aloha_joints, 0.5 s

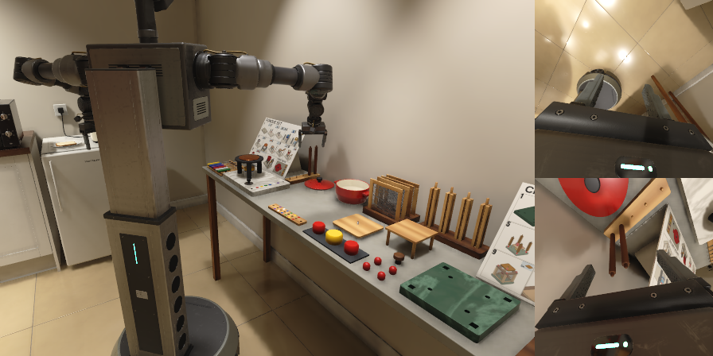R joints 83 55 -101 71 -54 1 -90, 624 -498 194, 33 9 -94, -28 96 0, 109. L joints 98 85 -118 110 -71 -6 7, 341 560 193, 0 0 -100, 96 -28 0, 68. Torso joints 876. Base. Camera -1002 -681 587, 91 23 -33, 25 -97 0
[1.714, 1.479, -2.057, 1.915, -1.240, -0.102, 0.130, 0.62, 1.454, 0.964, -1.755, 1.238, -0.939, 0.023, -1.563, 0.99, 0.876, 0.000, 0.000, 0.000]

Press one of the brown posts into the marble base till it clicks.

[1.714, 1.479, -2.057, 1.915, -1.240, -0.102, 0.130, 0.62, 1.316, 0.820, -1.773, 0.986, -0.800, 0.091, -1.630, 0.30, 0.876, 0.000, 0.000, 0.000]
